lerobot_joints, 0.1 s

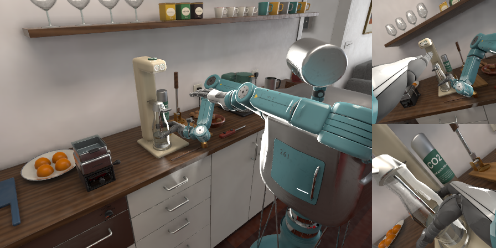R joints 45 95 -78 129 163 95 33, 418 -572 105, 94 -33 -11, -33 -94 -1, 96, tips 10 -25 117, 21 98 126, 3 102 125. L joints 128 2 -91 102 83 -23 59, 325 -247 292, -18 -52 -84, -36 83 -43, 29, tips 55 -104 74, 27 -143 97, 4 -153 102. Torso joints 241. Camera 824 406 630, -45 -78 -43, -86 51 -4
{"right_j1.pos": 45.4, "right_j2.pos": 95.1, "right_j3.pos": -78.1, "right_j4.pos": 129.3, "right_j5.pos": 162.8, "right_j6.pos": 95.2, "right_j7.pos": 32.7, "right_grip.pos": 100, "right_thumb_x.pos": 9.6, "right_thumb_y.pos": -25.3, "right_thumb_z.pos": 116.8, "right_index_x.pos": 20.8, "right_index_y.pos": 98.5, "right_index_z.pos": 126.4, "right_middle_x.pos": 2.9, "right_middle_y.pos": 102.4, "right_middle_z.pos": 125.4, "left_j1.pos": 127.9, "left_j2.pos": 1.8, "left_j3.pos": -90.6, "left_j4.pos": 102.3, "left_j5.pos": 83.0, "left_j6.pos": -23.0, "left_j7.pos": 59.0, "left_grip.pos": 31, "left_thumb_x.pos": 55.4, "left_thumb_y.pos": -103.8, "left_thumb_z.pos": 74.2, "left_index_x.pos": 26.7, "left_index_y.pos": -143.2, "left_index_z.pos": 96.6, "left_middle_x.pos": 3.9, "left_middle_y.pos": -153.3, "left_middle_z.pos": 101.6, "t1.pos": 240.8}

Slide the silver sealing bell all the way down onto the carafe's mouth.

{"right_j1.pos": 44.7, "right_j2.pos": 98.2, "right_j3.pos": -78.6, "right_j4.pos": 126.2, "right_j5.pos": 161.9, "right_j6.pos": 89.3, "right_j7.pos": 35.4, "right_grip.pos": 100, "right_thumb_x.pos": 9.8, "right_thumb_y.pos": -25.4, "right_thumb_z.pos": 116.8, "right_index_x.pos": 21.0, "right_index_y.pos": 102.9, "right_index_z.pos": 124.6, "right_middle_x.pos": 5.3, "right_middle_y.pos": 119.1, "right_middle_z.pos": 121.4, "left_j1.pos": 127.9, "left_j2.pos": 1.5, "left_j3.pos": -90.6, "left_j4.pos": 102.1, "left_j5.pos": 83.2, "left_j6.pos": -23.1, "left_j7.pos": 58.9, "left_grip.pos": 31, "left_thumb_x.pos": 56.4, "left_thumb_y.pos": -103.8, "left_thumb_z.pos": 74.1, "left_index_x.pos": 26.5, "left_index_y.pos": -143.2, "left_index_z.pos": 97.0, "left_middle_x.pos": 3.9, "left_middle_y.pos": -153.3, "left_middle_z.pos": 101.5, "t1.pos": 240.8}
